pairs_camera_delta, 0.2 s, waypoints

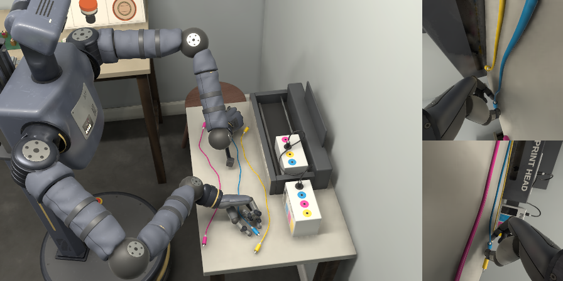R 125 260 1331, 52 85 -6, 81 -47 37, 11, tips 14 28 125, 15 65 125, 6 44 74, -10 40 66, -22 39 59. L 47 -73 1623, -39 -21 90, -88 38 -29, 11, tips 14 -28 125, 15 -66 125, 6 -43 74, -10 -40 66, -21 -39 60. Base. Camera 1190, -3 -65 -76

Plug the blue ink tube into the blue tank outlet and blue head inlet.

R: position x=+1 y=+1 z=+1 rotation rx=+0.0 ry=-0.1 rz=+0.0 grip=-6 thumb thumb_x=+1 thumb_y=+5 thumb_z=+0 index index_x=+0 index_y=-3 index_z=+1 middle middle_x=+0 middle_y=+0 middle_z=+0 little little_x=+0 little_y=+0 little_z=+0 | L: position x=+0 y=+0 z=+1 grip=-6 thumb thumb_x=+1 thumb_y=-5 thumb_z=+0 index index_x=+0 index_y=+4 index_z=+0 middle middle_x=+0 middle_y=+0 middle_z=+0 ring ring_x=+0 ring_y=+0 ring_z=+0 little little_x=+1 little_y=+0 little_z=-1 | base forward=+0 left=+0 turn_left=+0.0
